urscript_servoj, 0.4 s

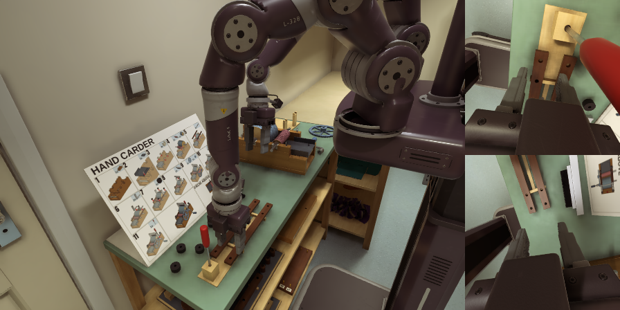R joints -40 16 70 52 -158 -39 118, 360 133 204, -8 25 -97, 99 -8 -10, 45. L joints 38 38 54 85 7 2 47, 301 377 55, 1 0 -100, 100 5 1, 45. Torso joints 823. Base. Camera -5 752 581, 52 -70 -48, -82 -56 -7
servoj([-0.6960, 0.2773, 1.2167, 0.9034, -2.7497, -0.6833, 2.0570]) # right
rq_move(132) # right
servoj([0.6645, 0.6675, 0.9511, 1.4774, 0.1273, 0.0383, 0.8266]) # left
rq_move(133) # left
set_torso([0.823])
set_base([0.000, 0.000, 0.0000])

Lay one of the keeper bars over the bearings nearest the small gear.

servoj([-0.8192, 0.5243, 1.1849, 0.7665, -2.8493, -0.5328, 2.0995]) # right
servoj([0.6633, 0.6629, 0.9582, 1.4725, 0.1344, 0.0405, 0.8207]) # left
set_base([0.000, 0.000, 0.0001])
